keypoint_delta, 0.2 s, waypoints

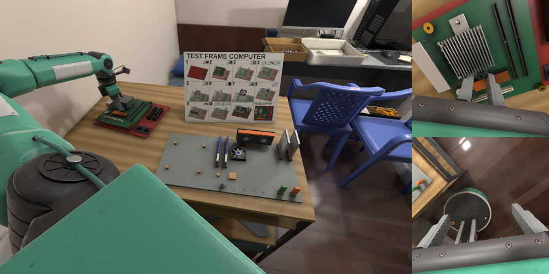R 431 290 66, 0 100 0, 77 0 -64, 110. L -407 515 672, -1 100 0, 62 0 -78, 23. Base. Head 40 47. Camera 573, 0 73 68, 100 0 0

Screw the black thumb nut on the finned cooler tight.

R500500500500500500500500500 L502500498516499510484499491 B500500500
